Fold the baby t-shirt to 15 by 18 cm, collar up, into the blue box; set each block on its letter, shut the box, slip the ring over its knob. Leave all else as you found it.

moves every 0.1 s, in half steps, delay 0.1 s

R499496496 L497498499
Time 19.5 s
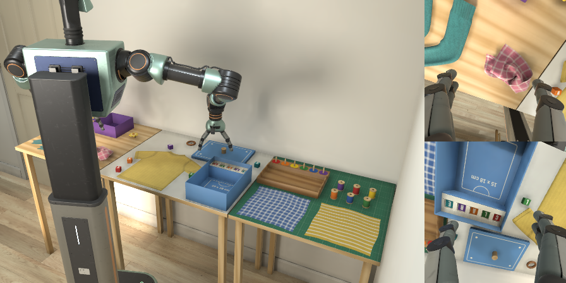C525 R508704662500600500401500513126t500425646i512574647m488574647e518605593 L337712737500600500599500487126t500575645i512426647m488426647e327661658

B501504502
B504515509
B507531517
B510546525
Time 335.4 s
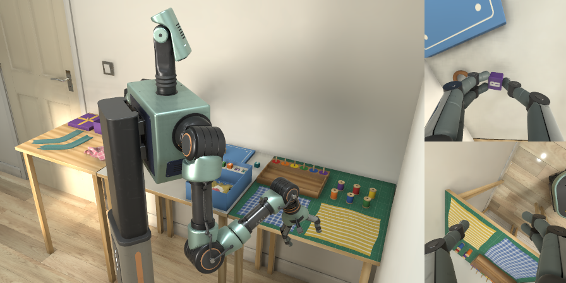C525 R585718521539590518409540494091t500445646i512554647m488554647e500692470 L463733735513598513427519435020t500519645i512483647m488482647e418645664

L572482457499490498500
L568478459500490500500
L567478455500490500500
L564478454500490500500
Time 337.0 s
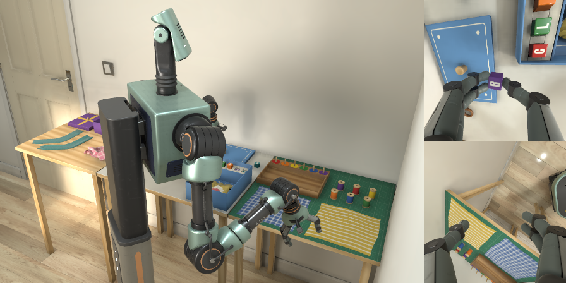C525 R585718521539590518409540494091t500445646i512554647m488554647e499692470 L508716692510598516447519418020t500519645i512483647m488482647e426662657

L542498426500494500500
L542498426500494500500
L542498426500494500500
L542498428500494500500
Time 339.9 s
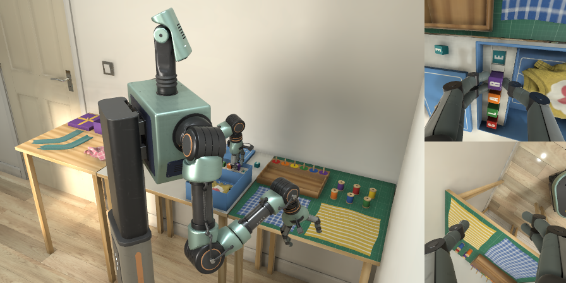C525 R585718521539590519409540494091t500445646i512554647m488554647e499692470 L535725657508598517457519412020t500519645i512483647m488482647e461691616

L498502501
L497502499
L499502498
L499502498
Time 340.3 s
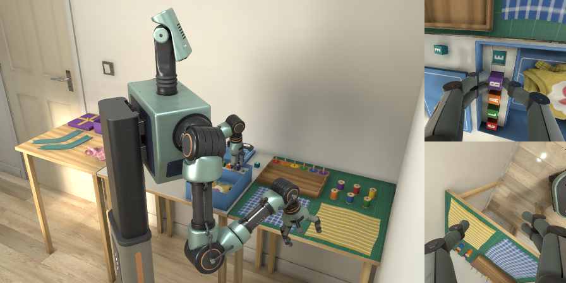C525 R585718521539590519409540494091t500445646i512554647m488554647e499692470 L535726657508598517457519412020t500519645i512483647m488482647e461691616

hold
L497500499
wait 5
L497500499
hold
hold
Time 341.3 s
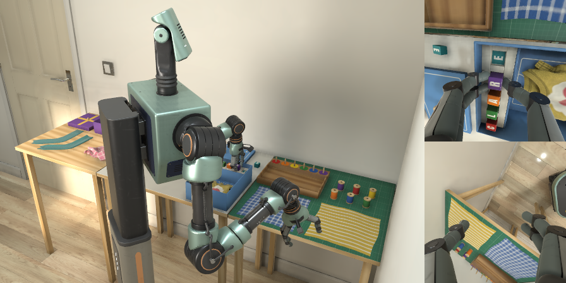C525 R585718521539590519409540494091t500445646i512554647m488554647e499692470 L535726657508598517457519412020t500519645i512483647m488482647e460691616

Lt500506500i500501500m500501500
Lt500505499i500501500m500501500
Lt500504498i500501500m500501500
Lt500505499i500501500m500499500
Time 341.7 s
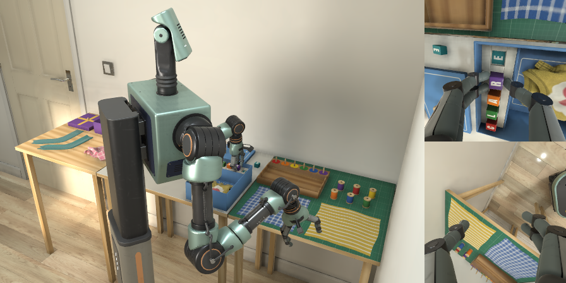C525 R585718521539590519409540494091t500445646i512554647m488554647e499692470 L535726657508598517457519412023t500523645i512483647m488482647e460691616

Lt500506500i500499500m500499500
Lt500503501i500499500
Lt500502502
Lt500499502
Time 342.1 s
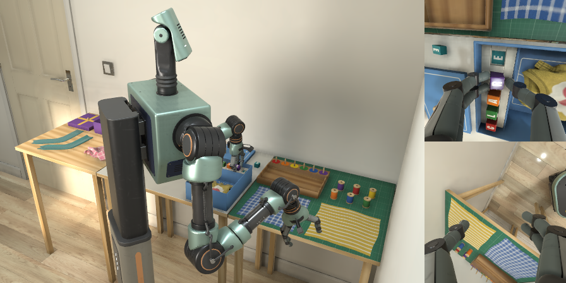C525 R585718521539590519409540494091t500445646i512554647m488554647e499692470 L535726657508598517457519412027t500526644i512483647m488482647e460691616

Lt500497502
Lt500497502
Li500501500
Lt500500501
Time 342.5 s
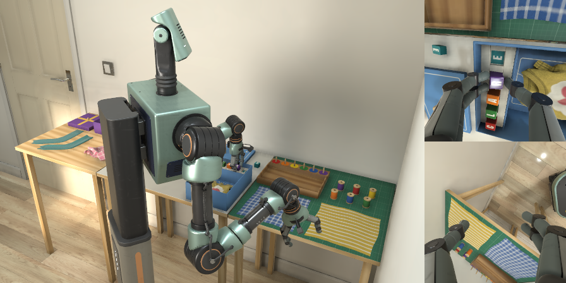C525 R585718520539590519409540494091t500445646i512554647m488554647e499692470 L535726657508598517457518412025t500524646i512482647m488481647e460691616

Lt500502499
L501500502t500504498
L500496500
L500490500t500504498
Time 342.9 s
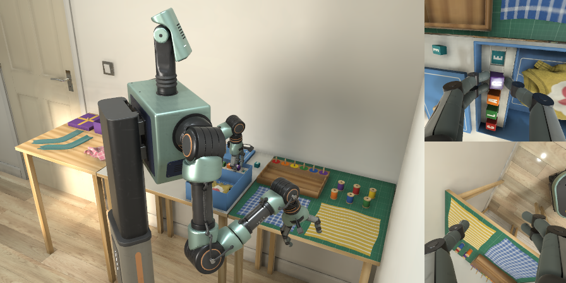C525 R585718521538590518409540494091t500445646i512554647m488554647e500692470 L535726657507598517457518412026t500525645i512483647m488481647e461691616

L497484499t500501500
L497478499t500499501
L497472499
L498468501
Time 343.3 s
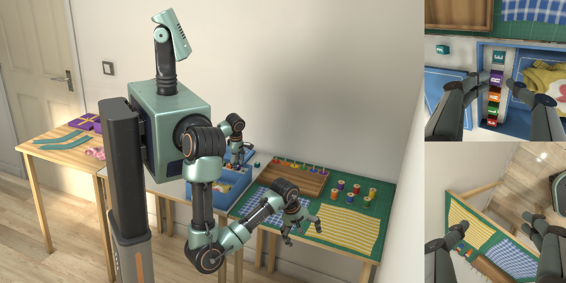C525 R585718521539590519409540494091t500445646i512554647m488554647e499692470 L535723657508598517457519412028t500527645i512483647m488481647e461691617

L498466501t500499500
L498468501
L497472499
L499482498
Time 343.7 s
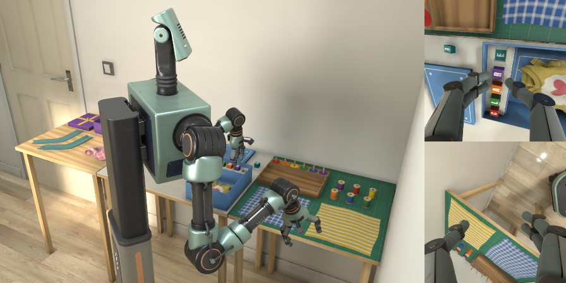C525 R585718521538590518409540494091t500445646i512554647m488554647e499692470 L535717657508598517457519412027t500526645i512483647m488481647e463690618

hold
hold
hold
B499503496
B497512484
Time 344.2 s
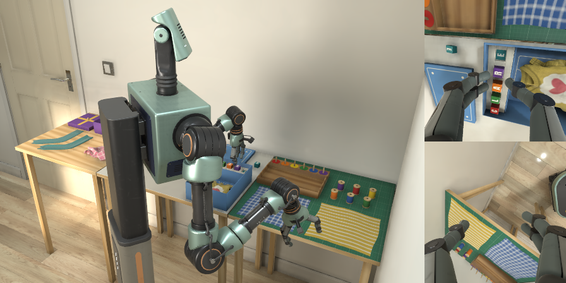C525 R585718521539590518409540494091t500445646i512554647m488554647e499692470 L535715657508598517457519412027t500526645i512483647m488481647e463690619

B494525466
B491538449
B489546438
B489550433
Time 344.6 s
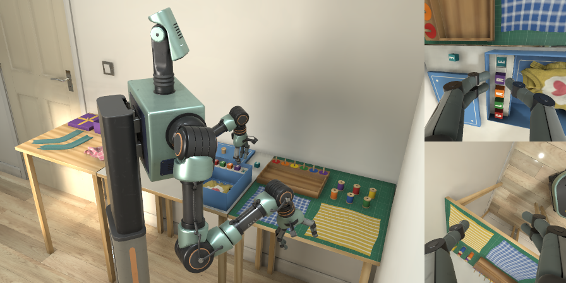C525 R578718516540590515408540502091t500445646i512554647m488554647e488692474 L540715656509598517449519416027t500526645i512483647m488481647e465690625

B490550432
B490547436
L502500499 B492538448
B494528462
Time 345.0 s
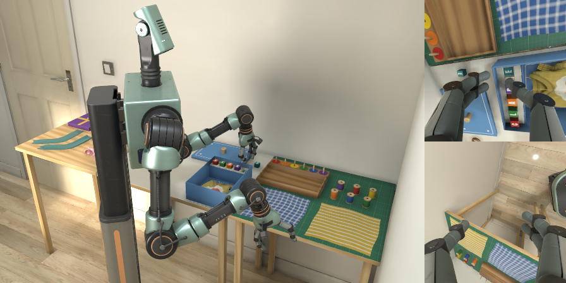C525 R560718512542590507411540519091t500445646i512554647m488554647e464692486 L549715657512598514434519427027t500526645i512483647m488481647e470690639

R499500496 B497513481
hold
hold
hold
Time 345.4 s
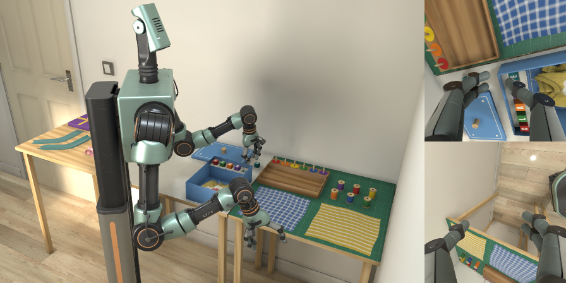C525 R553718511543590504412540526091t500445646i512554647m488554647e456692492 L552715657513598513429518432027t500526645i512483647m488481647e472690644

hold
hold
hold
hold
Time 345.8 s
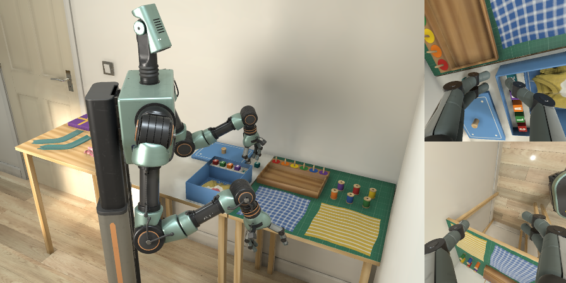C525 R554718510542590504412540526091t500445646i512554647m488554647e456692492 L553715655513598514429519432027t500526645i512483647m488481647e472690644

hold
L498498501500504500500t500498500i500494500m500496500
L499498504500510500500t500504500i500488500m500490500
L500498511500514500500
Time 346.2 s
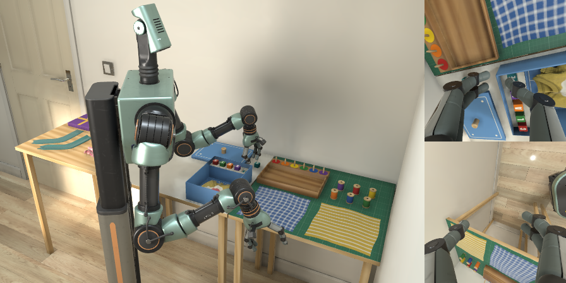C525 R554718510542590504412540526091t500445646i512554647m488554647e456692492 L552715656513598513429519432027t500525645i512482647m488481647e472690645

L500498513500516500500
L498498513500520500500
L499500515500524500500
L502500516498528501500
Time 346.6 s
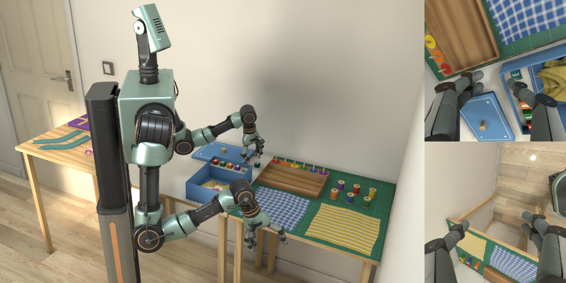C525 R554718510543590504412540526091t500445646i512554647m488554647e456692492 L553715658514598512421519441041t500530645i512472647m488472647e471689648

L502500518498530501500
L501500521501534502500
L502502523501536502500
L504500524498538501500
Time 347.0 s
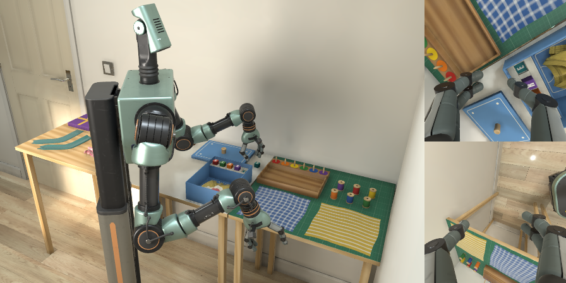C525 R554718510543590504412540526091t500445646i512554647m488554647e456692492 L553716662516598508410518459041t500530645i512471647m488472647e470687655

L504500524498538501500
L502502523500538500500
L501502521500538500500
L503502520498538501500
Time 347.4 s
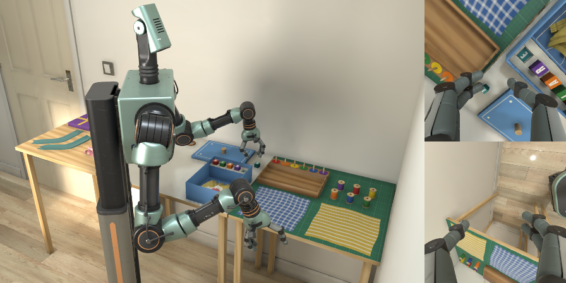C525 R554718510543590504412540526091t500445646i512554647m488554647e456692492 L554716667516599503403517485041t500530645i512471647m488472647e470684662

L505502520499538503500
L505504521501538502500
L505504520500538500500
L505504520500538500500
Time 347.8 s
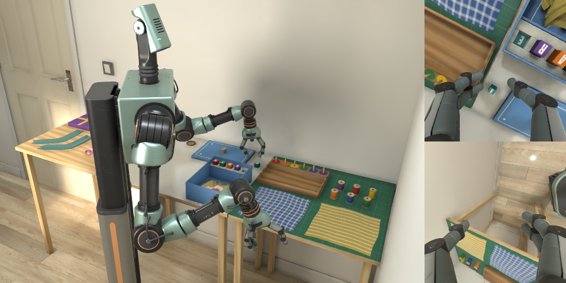C525 R554718510543590504412540526091t500445646i512554647m488554647e456692492 L556717671515599498402515512042t500530645i512471647m488472647e470682667

L505504520498538501500
L507504519498538501500
L507504519500538500500
L505506520501538502500
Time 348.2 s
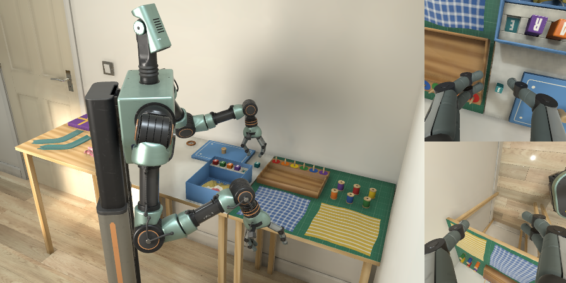C525 R554718510543590504412540526091t500445646i512554647m488554647e456692492 L557719675514599493409515538042t500530645i512471647m488472647e472679671

L505508520501538502500
L507508519500538500500
L506508517500538500500
L506508517499538503500
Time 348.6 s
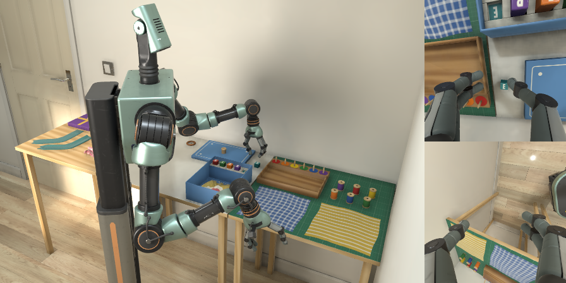C525 R554718510543590504412540526091t500445646i512554647m488554647e456692492 L559721679511599490422515561042t500530645i512471647m488472647e475677672

L506510517499538503500
L505510515500538500500
L503508516500538500500
L503506514500538500500
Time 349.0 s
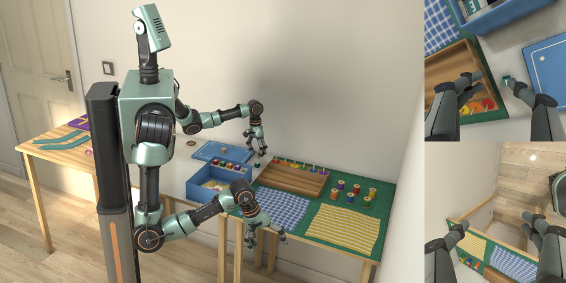C525 R554718510542590504412540526091t500445646i512554647m488554647e456692492 L560723683506599487441514580042t500530645i512471647m488472647e479675672

L503508514501538502500
L505508513501538502500
L504508511498538501500
L504508511498538501500
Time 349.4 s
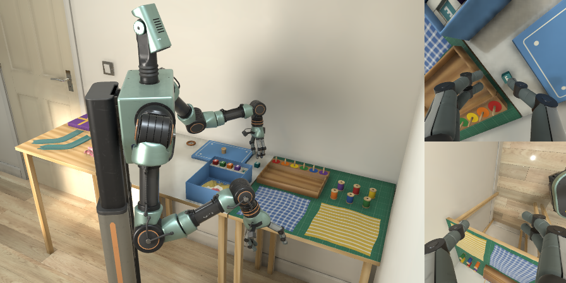C525 R554718510543590504412540526091t500445646i512554647m488554647e456692492 L561725686501599485465514593042t500530645i512471647m488472647e484673671

L502508512498538501500
L502506512498538501500
L504508511498538501500
L503508509501538502500
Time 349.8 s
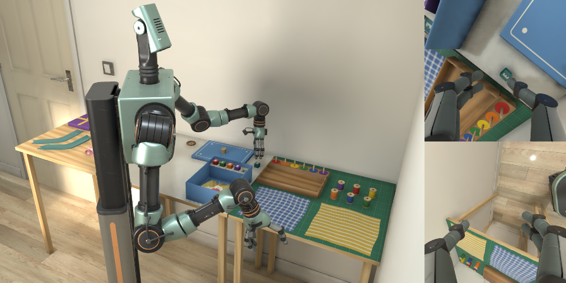C525 R554718510543590504412540526091t500445646i512554647m488554647e456692492 L562727688496599484491516598042t500530645i512471647m488472647e489671670

L503508508501538502500
L501506510498538501500
L501508510498538501500
L501508508498534501500
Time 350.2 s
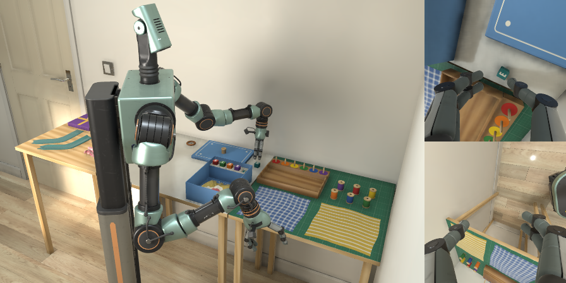C525 R554718510543590504412540526091t500445646i512554647m488554647e456692492 L563729691491598485518517597042t500530645i512471647m488472647e494668669

L502506506498532501500
L499504504500530500500
L499504504500526500500
L499504503501522502500
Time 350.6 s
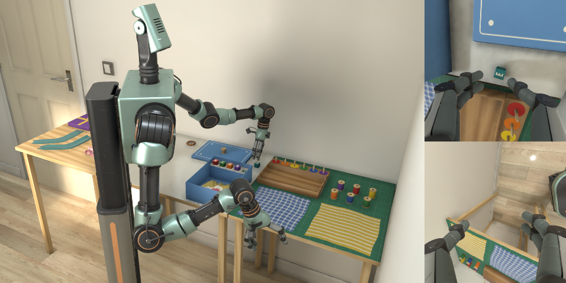C525 R554718510543590504412540526091t500445646i512554647m488554647e456692492 L563731692487598486540518590042t500530645i512471647m488472647e499665668

L501502502498518501500
L498502501500514500500
L499502503500512500500
hold
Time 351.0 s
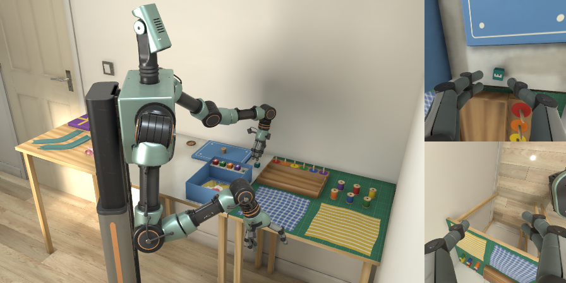C525 R554718510542590504412540526091t500445646i512554647m488554647e456692492 L563732693484598487551519584042t500530645i512471647m488472647e501664667

hold
hold
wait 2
L497496497
hold
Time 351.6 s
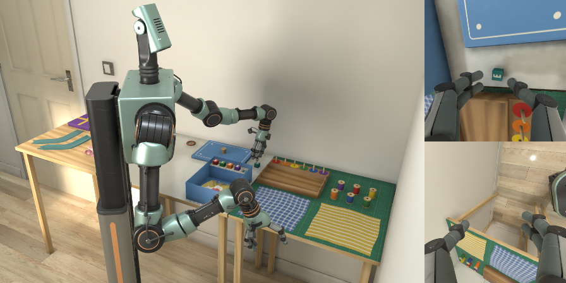C525 R554718510543590504412540526091t500445646i512554647m488554647e456692492 L563733693484598488554519582042t500530645i512471647m488472647e502663667

hold
hold
L499504498
L501512497500502500500
L501520497
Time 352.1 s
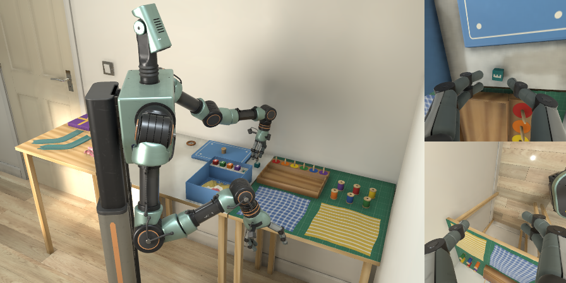C525 R554718510543590504412540526091t500445646i512554647m488554647e456692492 L564733693484598488554519582042t500530645i512471647m488472647e502663667

L501524497
L501524497
L499524496
L497522497
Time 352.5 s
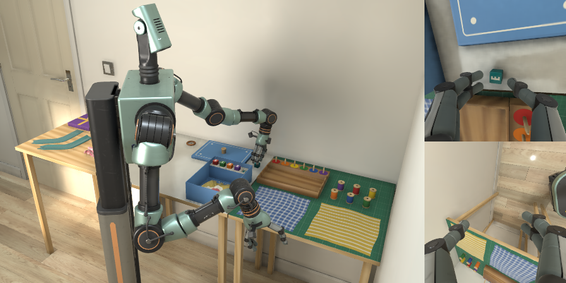C525 R554718510543590504412540526091t500445646i512554647m488554647e456692492 L564739693483598488555520581042t500530645i512471647m488472647e505661665

L494518496
L495510498
hold
hold
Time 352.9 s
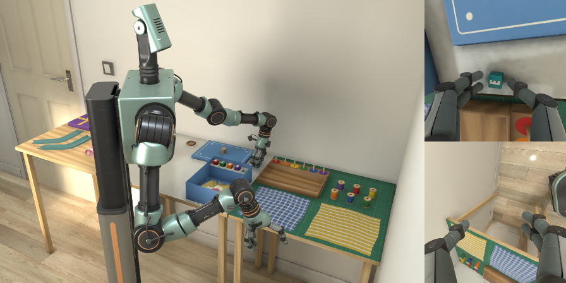C525 R554718510543590504412540526091t500445646i512554647m488554647e456692492 L564742692483598488555519581042t500530645i512471647m488472647e506660664

hold
Lt500495500i500506500m500505500
hold
Lt500495500i500506500m500505500
Lt500495500i500506500m500505500
Lt500495500i500506500m500505500
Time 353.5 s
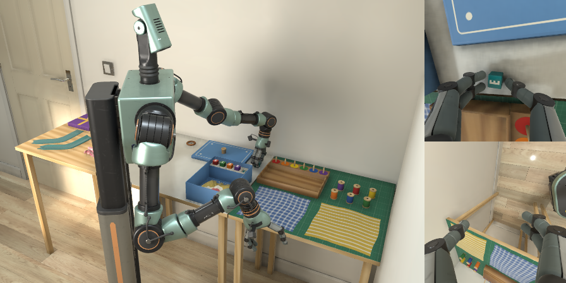C525 R554718510542590504412540526091t500445646i512554647m488554647e456692492 L564742692483598488555519581032t500525645i512477647m488476647e506660664

Lt500495500i500506500m500505500
Lt500495500i500506500m500505500
Lt500501500i500501500m500505500
Lt500498499i500503499m500501499
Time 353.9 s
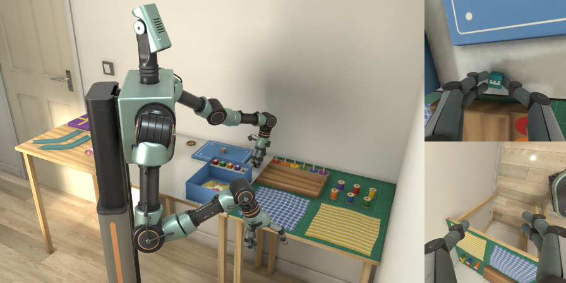C525 R554718510543590504412540526091t500445646i512554647m488554647e456692492 L564742692483598488555519581022t500520646i512482647m488481647e506660665

Lt500493498i500506498m500504499
Lt500489496i500508497m500505498
Lt500491497i500506498
Li500507497
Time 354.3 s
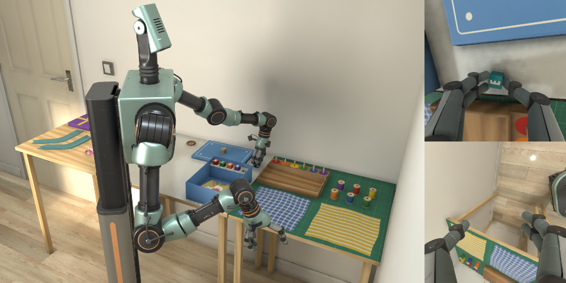C525 R554718510542590504412540526091t500445646i512554647m488554647e456692492 L564742692483598488555519581020t500520645i512483647m488482647e506660665

Li500507498
hold
hold
hold
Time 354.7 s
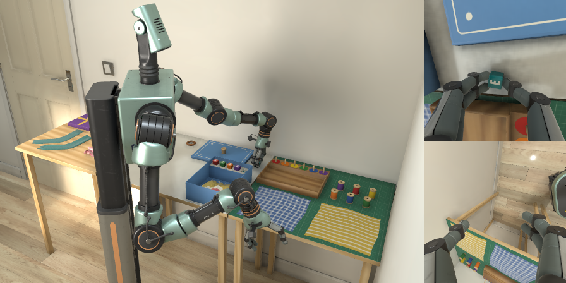C525 R554718510543590504412540526091t500445646i512554647m488554647e456692492 L564742692483598488555519581020t500519645i512483647m488482646e506660665

hold
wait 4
L497486497
L497474497500496500500
L494468496500494500500
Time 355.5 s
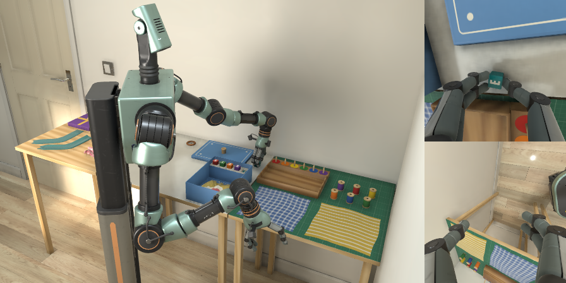C525 R554718510542590504412540526091t500445646i512554647m488554647e456692492 L564742692484598488555519581020t500519645i512483647m488482646e506661665

L494466496500490500500
L494470494500486500500
L495474493500480500500
L494478494500476500500
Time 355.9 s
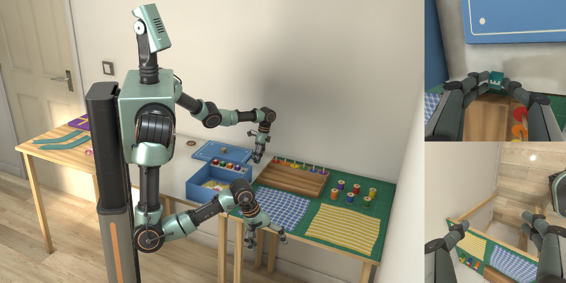C525 R554718510543590504412540526091t500445646i512554647m488554647e456692492 L563735691485598487548519586020t500519645i512483647m488482646e501664666

L494478494500472500500
L493478492500468500500
L494478489500466500500
L494480489498462501500
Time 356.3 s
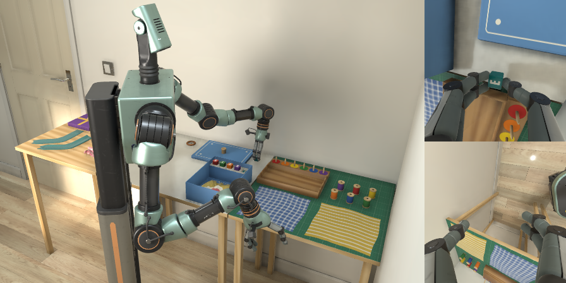C525 R554718510542590504412540526091t500445646i512554647m488554647e456692492 L563731690488598484529519594020t500519645i512483647m488482646e497667668

L494482489498462501500
L494482489500460500500
L494484489500462500500
L494484489500462500500
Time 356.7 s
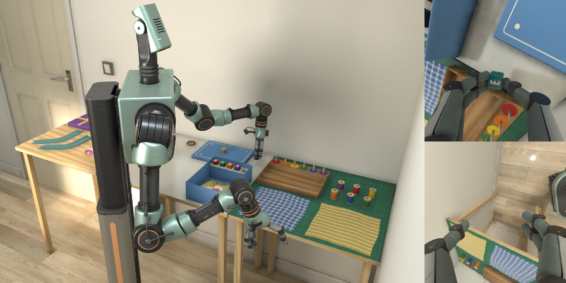C525 R554718510542590504412540526091t500445646i512554647m488554647e456692492 L562728688493598481502519598020t500519645i512483647m488482646e493669669

L493486487500460500500
L493486487500460500500
L493488487498462501500
L492486488497462499500
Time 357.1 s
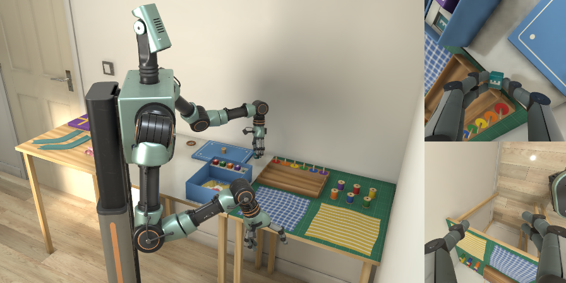C525 R554718510542590504412540526091t500445646i512554647m488554647e456692492 L561725686498598480475519595020t500519645i512483647m488482646e488671671

L491486486499462498500
L489486487500462500500
L491484486500462500500
L491484486500460500500
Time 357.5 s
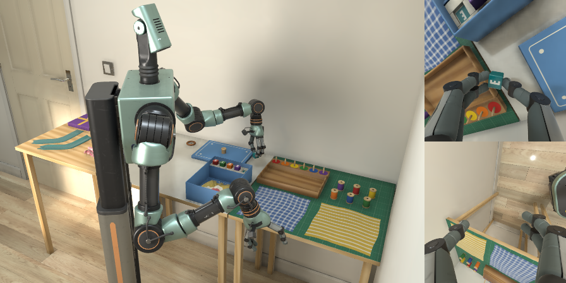C525 R554718510543590504412540526091t500445646i512554647m488554647e456692492 L560723683504598480450520585020t500519645i512483647m488482646e482673673

L490486484500460500500
L488486485500460500500
L488484485500462500500
L488486483498462501500
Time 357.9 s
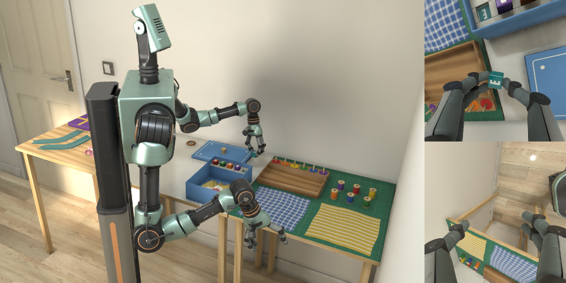C525 R554718510542590504412540526091t500445646i512554647m488554647e456692492 L558720680510598482428519567020t500519645i512483647m488482646e476675675

L490488482498462501500
L490488482500462500500
L488488483500460500500
L488488483500460500500
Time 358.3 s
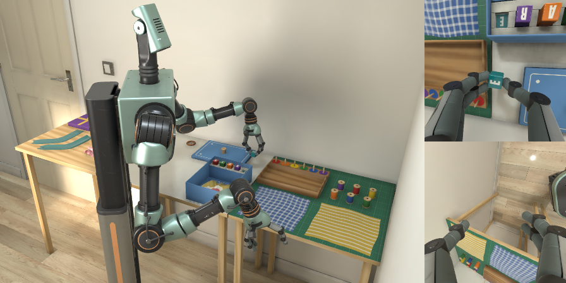C525 R554718510542590504412540526091t500445646i512554647m488554647e456692492 L556718677514598485413520546020t500519645i512483647m488482646e471676675

L487490481500460500500
L489492481500462500500
L489494481500462500500
L487496481500462500500
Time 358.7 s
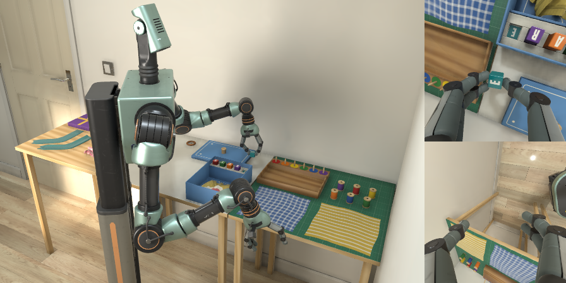C525 R554718510543590504412540526091t500445646i512554647m488554647e456692492 L554716674518598489404520520020t500519645i512483647m488482646e467677675

L486498479500462500500
L486498479500462500500
L486498478500460500500
L488496477500460500500
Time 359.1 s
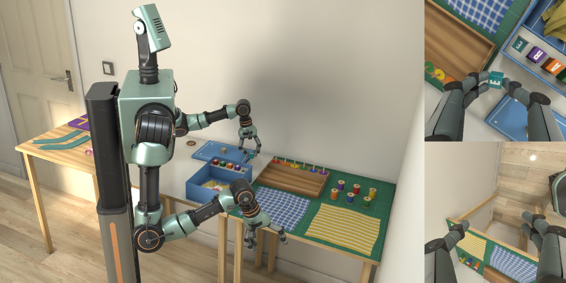C525 R554718510542590504412540526091t500445646i512554647m488554647e456692492 L552716670520598494402520496020t500519645i512483647m488482646e464679673

L485498476500460500500
L485498476500462500500
L485498476500462500500
L485498476500462500500
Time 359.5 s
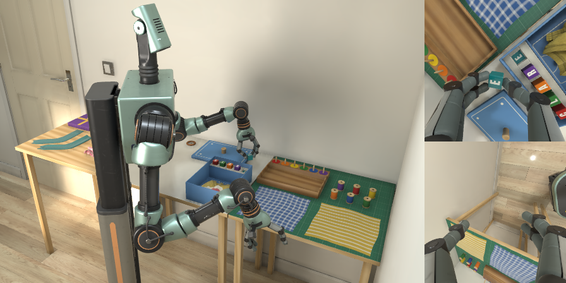C525 R554718510542590504412540526091t500445646i512554647m488554647e456692492 L549716665521598500408520466020t500519645i512483647m488482646e462683668

L484498474500462500500
L484498474500460500500
L484498474500460500500
L485498476500462500500
